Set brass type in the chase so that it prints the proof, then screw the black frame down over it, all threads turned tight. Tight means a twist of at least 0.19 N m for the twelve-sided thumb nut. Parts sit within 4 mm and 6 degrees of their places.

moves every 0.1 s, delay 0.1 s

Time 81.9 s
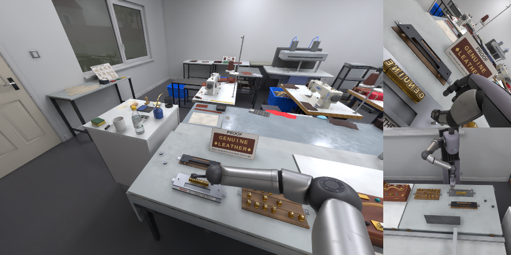C535 R534649346501600501534499594020t513517604i513562606m505537561r491534555e585578284

R582499466499502500500e557504435
R583499466500502500500e550507429
R582500466500502500500
R582500467500502500500
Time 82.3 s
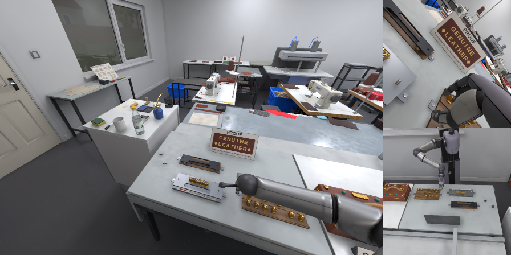C535 R561650336500600501536499593019t513517604i513562606m505537562r491534555e603580262

R582500467499503500500
R582499467
R582499467500502500500
R581500467500502500500
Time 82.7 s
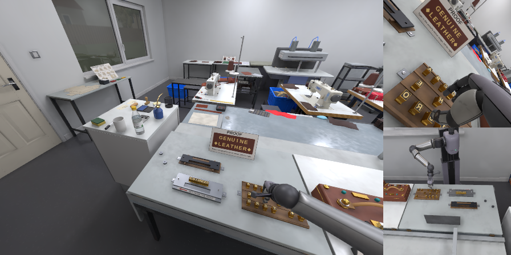C535 R588649325500600500539500592019t513517604i513562606m505537562r491534555e610584238

R577503469500502500500
R561511475
R542519483500501499500
R523518491
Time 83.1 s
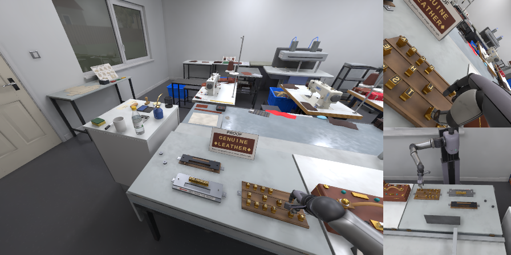C535 R609652317499600500540500592019t513517604i513562606m505537562r491534555e609587224

hold
hold
hold
hold
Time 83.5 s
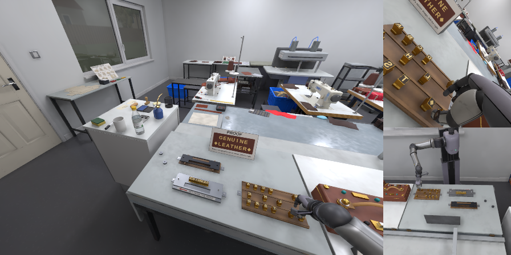C535 R612655316500600500540500591019t513517604i513562606m505537562r491534555e609588223

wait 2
R498499501
hold
R498499501
hold
R499500501
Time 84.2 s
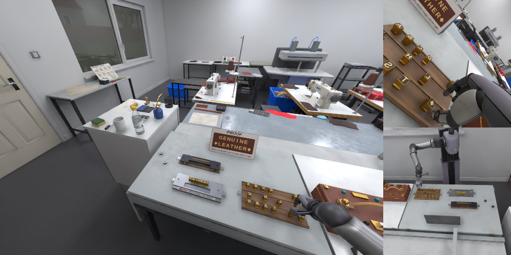C535 R612655316500600500540500591019t513517604i513562606m505537562r491534555e609588223

hold
hold
R497510501t500504500i500495500
R495520502t500505500
R495522502t500505500i500494500
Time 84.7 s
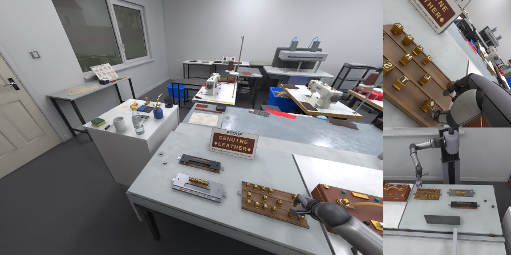C535 R611657316500600500540500591017t513519604i513560606m505537562r491534555e609587225

R497516502t500504500i500494500
Rt500504500i500494500
R499503500t500504500i500494500
Rt500504500i501494500
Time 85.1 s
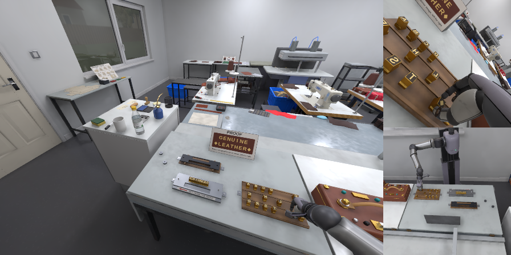C535 R611662317500600500540500591009t513524605i513553606m505537562r491534555e610587227

Rt500504500i501494500
Rt500503499i500496498
Rt501507498i501492497m500500499r500500498
Rt501510497i501491496m500500497
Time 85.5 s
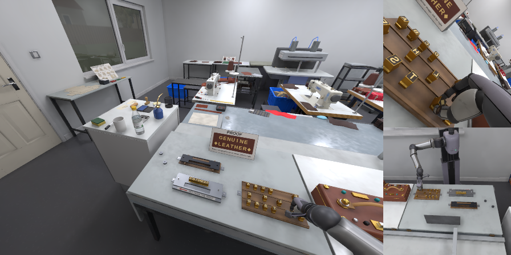C535 R611662317500600500540500591006t513525605i513550606m505537562r491534555e610587227

R499500500500499500500r500500497
Ri502490497m500500497
R499497500m500500497r500500498
R499484500500500500500r500500498
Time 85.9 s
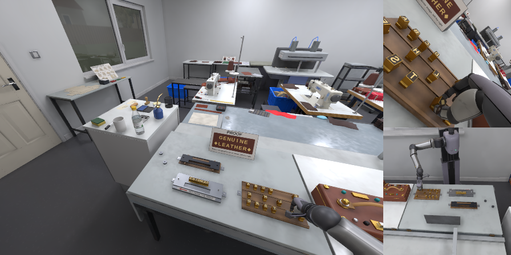C535 R611662317500600500540500592005t513526604i514550605m505537559r491534552e610587227

R495469501500501500500
R475463507500500500500t501510497m500500497r500500498
R452465514500499500500
R432477520500497500500r500501498
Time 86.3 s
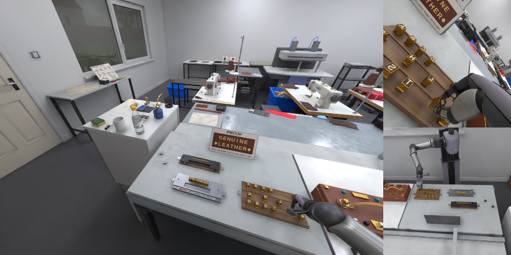C535 R607654318500600500540500592005t513526604i514549606m505537556r491534550e609587226

R421487524m500500498r500501498
R415495525500497500500
R413498525500497500500e491485569
R413499525500497500500m500501499r500501499e482486575
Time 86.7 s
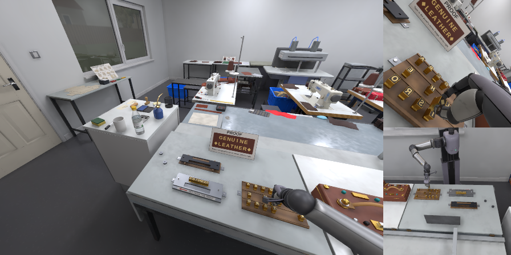C535 R583649325500600500537500593005t513526604i514549606m505537553r491535548e609582243

R412500525500497500500e474488577
R412499526500497500500
R412499526500497501500
R412499525500497501500
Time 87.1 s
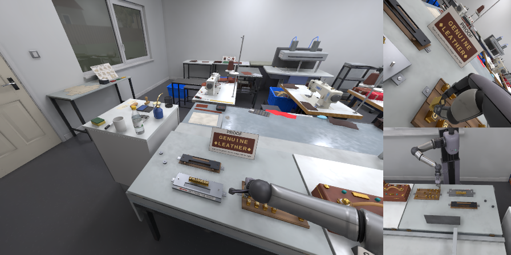C535 R555649334500600500534500594005t513526604i514549606m505538553r491536547e599578268

R414501524500497500500
R422507521501497500500e445505553
R435515518
R457522511
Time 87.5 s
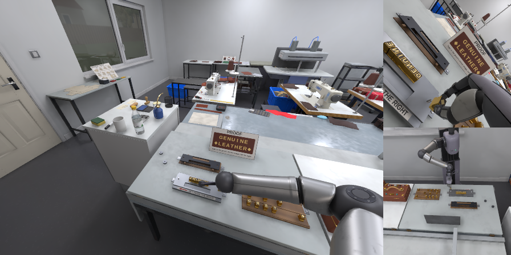C535 R529650342500600500531500595005t513526604i514549606m505538553r491536547e582578287

R477523505
R491517501500499501500
hold
hold
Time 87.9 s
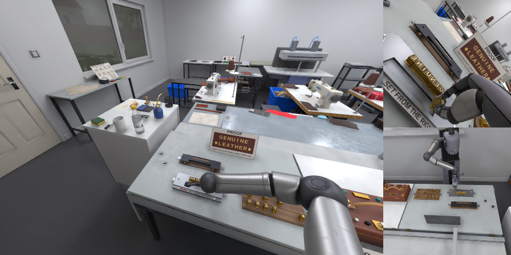C535 R521657344500600500531500595005t513526604i514549606m505538553r491536547e576581291

hold
hold
hold
Rt502509498r500501499
R499499498
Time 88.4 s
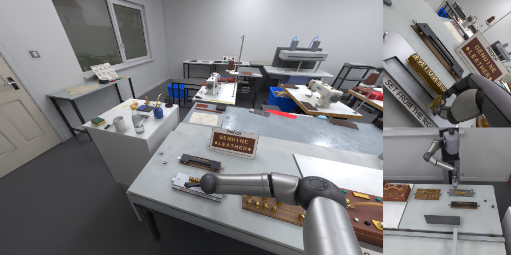C535 R521657344499600500530500595005t513526604i514549606m505538553r491536547e576581291

R500499498
hold
R500499499500500499500
R499499499
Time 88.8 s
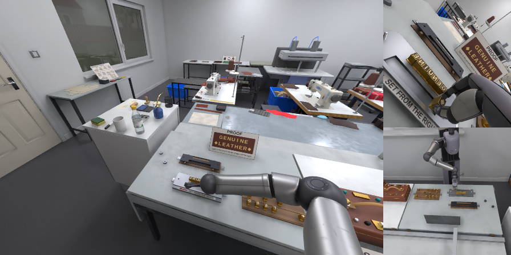C535 R521657344500600500530500595006t514525605i514549606m505538553r491537546e576581291

hold
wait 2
R501500499500500499500
R503501499
R504503499
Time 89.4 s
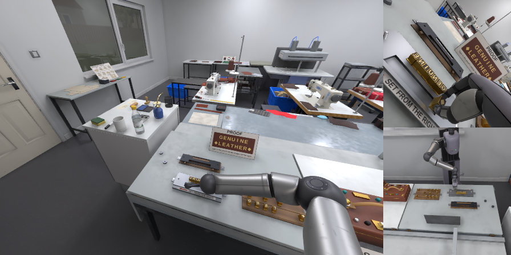C535 R521657344501600500530500595006t514525605i514549606m505538553r491537546e576581291

R503504498500500499500
R502506498
R501505499
R501504499
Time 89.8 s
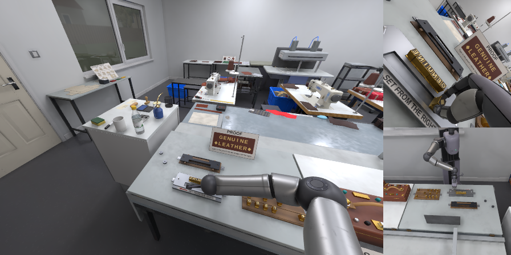C535 R523659343501600500530500595006t514525605i514549606m505538553r491537546e576582291

hold
hold
R500500499
hold
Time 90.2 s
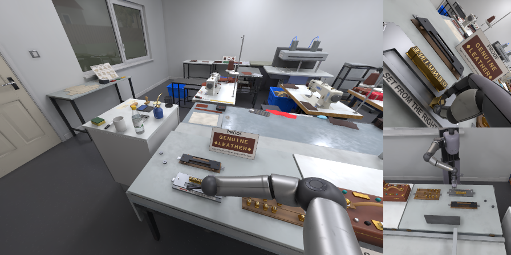C535 R523660343501600500530500595006t514525605i514549606m505538553r491537546e577582291

hold
Rt501506498i500495498
R499498499t500501500i500499500
R499493499t500499500i500501500
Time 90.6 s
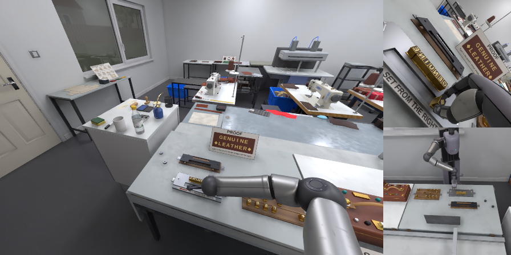C535 R523660343501600500530500595006t514525605i514550606m505538553r491537546e577582291

R500487499t500497500i500503500
R503476499t500496500i500503500
R510469497t500493500i500509500m500500502r500499502e516487489
R529471494t499494500i499510500m500498503r500499504
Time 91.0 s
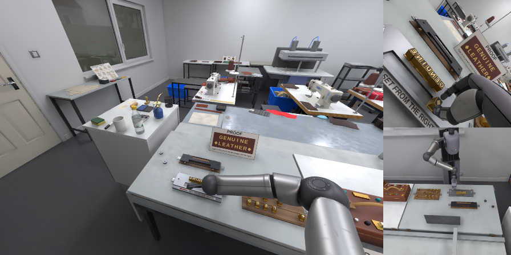C535 R524657343502600500530500595010t514523605i514552606m505538553r491537546e577580290

R551478490m500500505r500499505
R568487487m500500505r500499505
R577494485m500500505r500499504
R580498484500500501500m500500504r500499504
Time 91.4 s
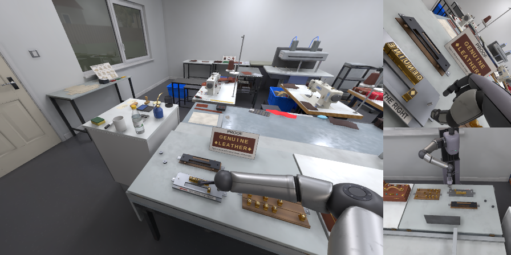C535 R540648340502600500530500595020t513517605i513562606m505537558r491535552e593576276

R580499484m500499503
R580499484
R580499484500499500500
R581499484m500500501
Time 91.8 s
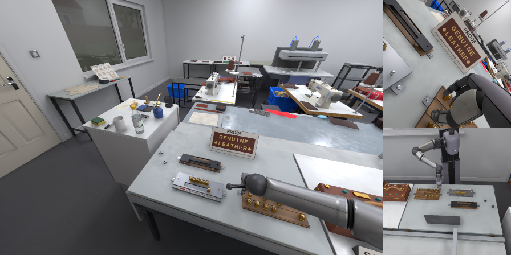C535 R566648336500600500530500595020t513517605i513562606m505536562r491534555e605578256

R581500484
R579501485
R575503486500500500500
R558511489
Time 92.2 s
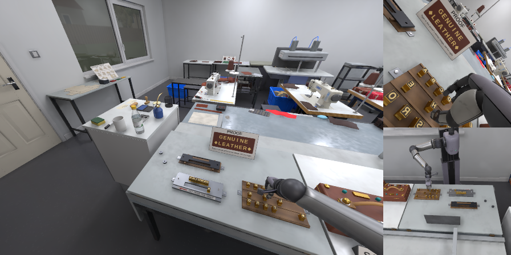C535 R592648331500600500529500596020t513517605i513562606m505536562r491534555e609583239

R539519492
R520517496
R509511498
hold
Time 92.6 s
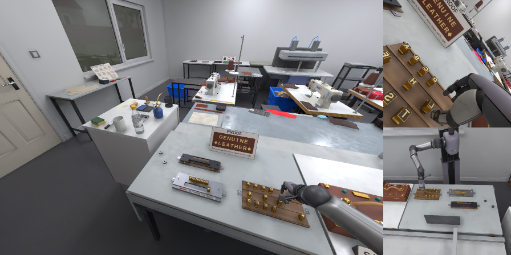C535 R605653328500600500529500596020t513517605i513562606m505536562r491534555e610585236

hold
hold
R499499500
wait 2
R498499501
hold
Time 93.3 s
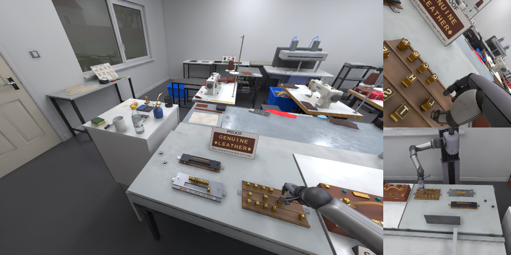C535 R606654328500600500529500596020t513517605i513562606m505536562r491534555e610585236

hold
hold
R497510501t500505500i500494500
R494519501t500506500i500493500
R494521501i500493500
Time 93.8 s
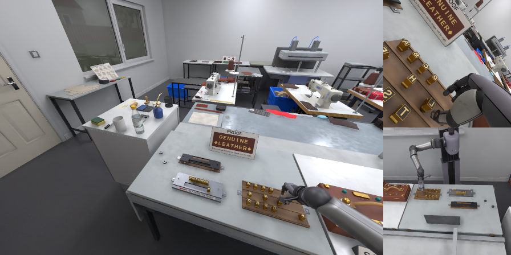C535 R605655329500600500529500596017t513519605i513560606m505536562r491534555e610584238

R496516501t500505500i500493500
Rt499505500i500493500
R499504500i501493500
Rt500505500i501493500
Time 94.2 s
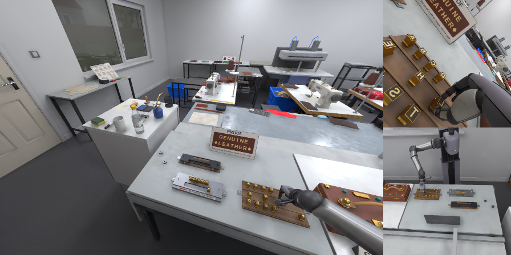C535 R604660329500600500529500596007t513524605i513552606m505536562r491534555e609584240

Rt501503499i501495498
Rt501507498i501491497m500500498r500500499
Rt501510496i501489495m500500497r500500497
Rt501510497
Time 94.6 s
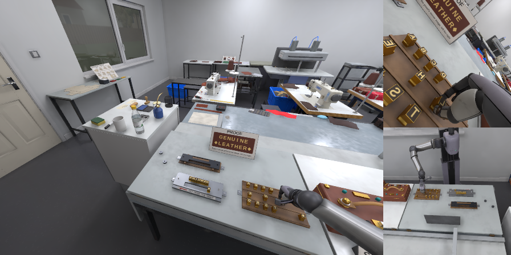C535 R604661329500600500529500596005t513525605i513549606m505537562r491534555e609584240

R499499500500499500500t501511497m500500497
Ri502490497m500500497r500500498
R499496500r500500498
R499484500
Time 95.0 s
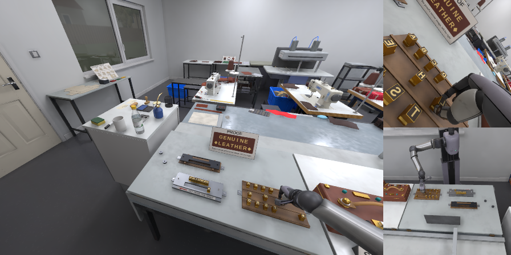C535 R604661329500600500529500596005t513526604i513549606m505537558r491534552e609584240

R495471500500501500500m500500497r500500498
R478464504
R457465507
R436475512i501489496m500500498r500501498
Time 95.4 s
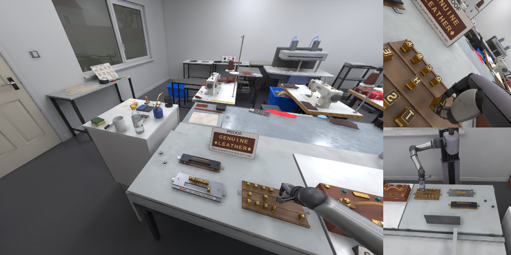C535 R601653330500600500530500596005t513526604i514550606m505537555r491534550e609583239

R424487514
R418494515e489486550
R416498515m500501499r500501499e483488556
R414500514
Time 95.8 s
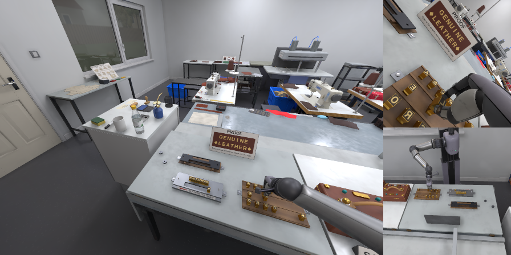C535 R578648334500600499530500596005t513526604i513549606m506537554r491535548e607579253

R413500514
R413500514
R414499515
R415499514e449498559
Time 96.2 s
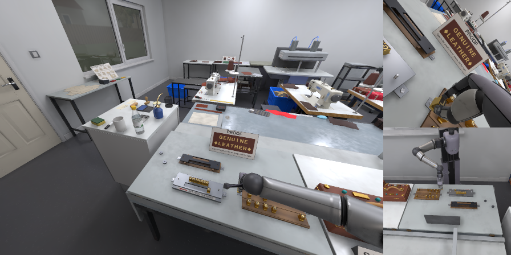C535 R550649339500600499530500596005t513526604i513549606m506538553r491536547e595576274

R416500514e446502553
R425508512
R438515510
R460521506
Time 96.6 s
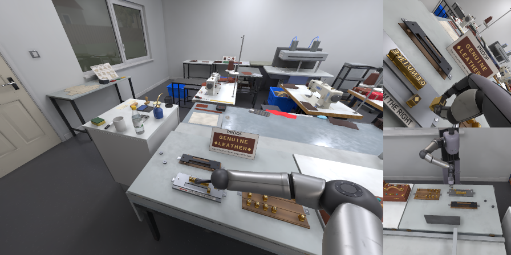C535 R525650344500600499530501596005t513526604i513549606m506538553r491536547e578578289

R479523502
R492517500
R497509499501500500500
R499503499
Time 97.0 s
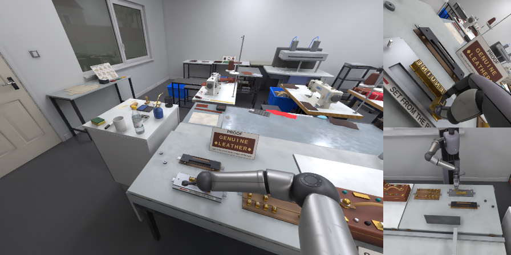C535 R518657345500600499530501596005t513526604i513549606m506538553r491536547e573581293

hold
hold
hold
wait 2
R500499499
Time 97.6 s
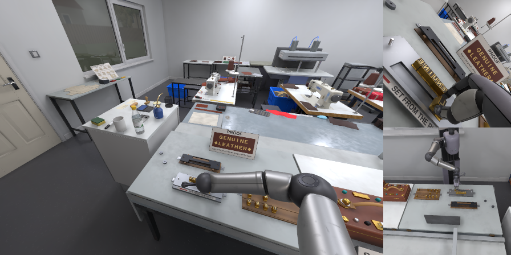C535 R518657345500600500530500595005t513526604i513549606m506538553r491536547e573581293

R500499498
hold
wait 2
Rt502510498
R501499500501501499500
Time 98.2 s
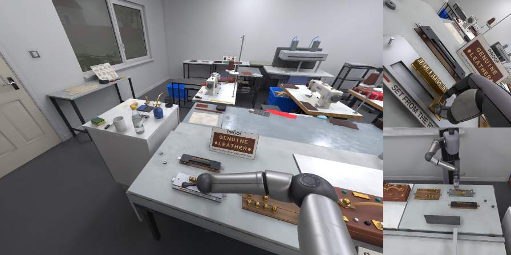C535 R518657345500600500530500595006t513525605i513549606m506538553r491536547e573581293

R502500500
R503502500
R502504500501500499500
R502506499
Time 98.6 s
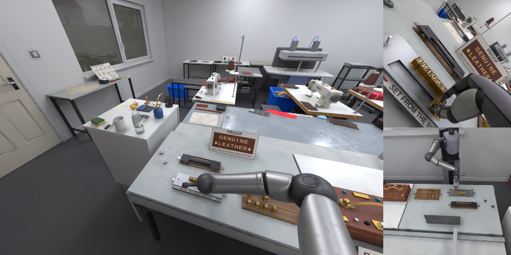C535 R519658345501600501530499595006t513525605i513549606m506538553r491536547e573581293

R501506499
R502504498
R499499500
R498499500t501512496i502491497
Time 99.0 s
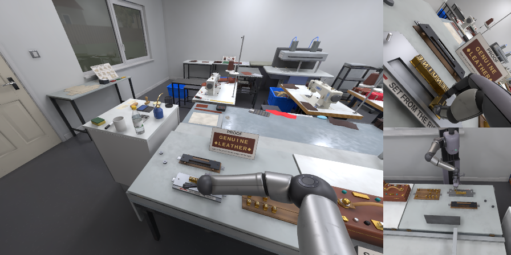C535 R519659345501600502530498595006t514524605i513548605m506538553r491536547e573582293

hold
hold
hold
hold
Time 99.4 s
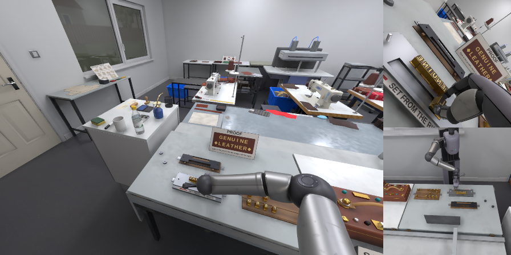C535 R519659345501600501530498595006t514525605i514549606m506538553r491536547e573581293

R498499500
R498496500
R498494500499497500500
R497494500499494499500
